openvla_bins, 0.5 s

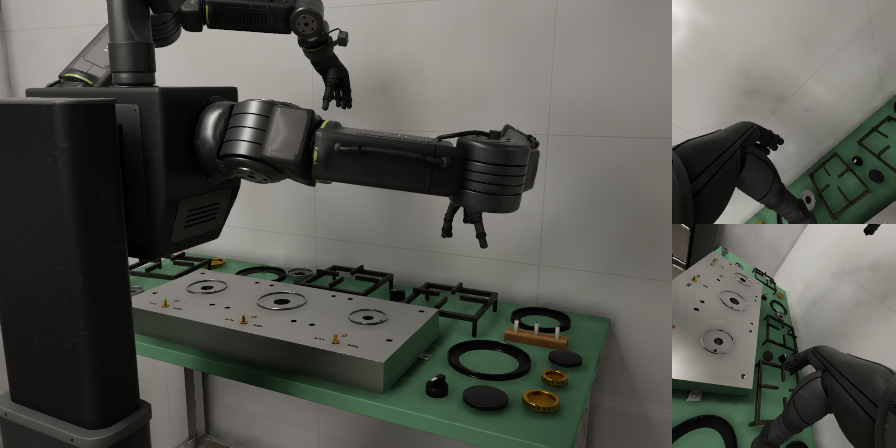R 245 26 1187, 1 97 22, -52 -19 83, 81, tips 13 -11 103, 20 89 104, 5 90 105, -8 34 56, -18 32 51. L 2 -256 1339, 1 97 22, -48 20 -86, 81, tips 13 10 103, 18 -89 104, 3 -90 105, -11 -90 102, -24 -88 86. Base. Camera 521, -1 -97 -22

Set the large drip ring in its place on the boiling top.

128 176 139 128 128 128 166 128 143 129 128 111 129 128 113 128 128 128 128 128 128 128 128 128 128 128 128 128 255 128 128 128 128 128 128 128 128 128 128 128 128 128 128 128 128 128 128
